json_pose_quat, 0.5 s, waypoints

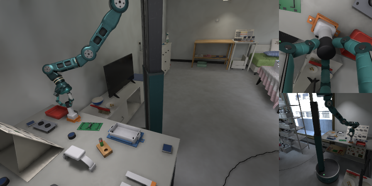R 504 89 138, 3 -1 -100, 80 -60 3, 29, tips 0 -21 152, 20 12 151, -21 12 151. Base. Camera 130 938 601, -13 -87 -47, -98 18 -6
{"arm": {"position": [0.504, 0.089, 0.138], "rotation": [0.011, 0.894, 0.449, 0.011], "gripper": 0.029, "thumb": [0.000, -0.021, 0.152], "index": [0.020, 0.012, 0.151], "middle": [-0.021, 0.012, 0.151]}, "base": [0.000, 0.000, 0.000]}

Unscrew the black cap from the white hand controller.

{"arm": {"position": [0.505, 0.088, 0.138], "rotation": [0.007, 0.503, 0.864, 0.013], "gripper": 0.015, "thumb": [0.000, -0.004, 0.143], "index": [-0.002, -0.002, 0.139], "middle": [0.002, -0.001, 0.139]}, "base": [0.000, 0.000, -0.001]}
